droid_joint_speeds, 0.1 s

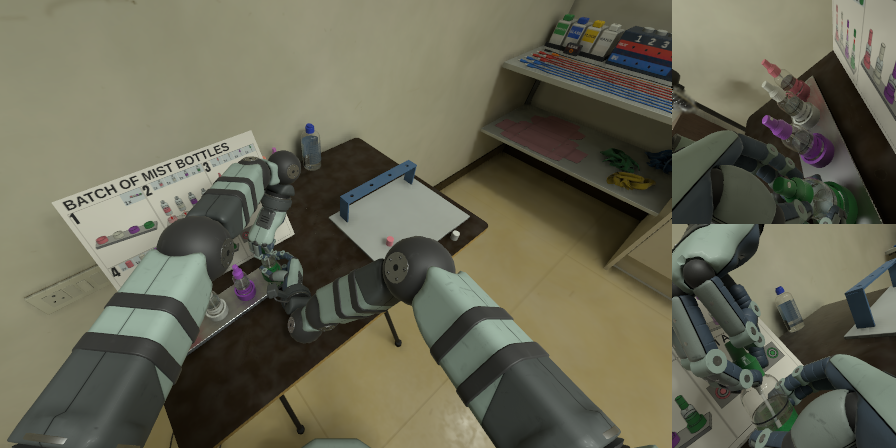R joints 88 -18 32 78 3 67 50, 549 164 54, 47 84 -25, 87 -49 0, 25, tips 14 19 105, 20 57 106, 6 57 105, -8 37 47. L joints 93 -6 1 23 -41 -110 -156, 551 164 103, 0 1 -100, 90 -44 0, 12, tips 12 -25 104, 21 -51 105, 4 -48 105, -8 -36 47. Torso joints 665. Base. Head 0 48. Camera 134 1 661, 67 0 -75, 0 -100 0

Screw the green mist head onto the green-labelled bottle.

[0.00, 0.00, 0.00, 0.00, 0.00, 0.00, 0.00, 0.87, 0.000, 0.000, 0.000, 0.000, 0.000, 0.000, 0.000, 0.000, 0.000, 0.000, 0.000, 0.000, 0.00, 0.00, 0.00, 0.00, 0.00, 0.00, 0.00, 0.99, 0.000, 0.000, 0.000, 0.000, 0.000, 0.000, 0.000, 0.000, 0.000, 0.000, 0.000, 0.000, 0.000, 0.000, 0.000, 0.00, 0.00, 0.00]
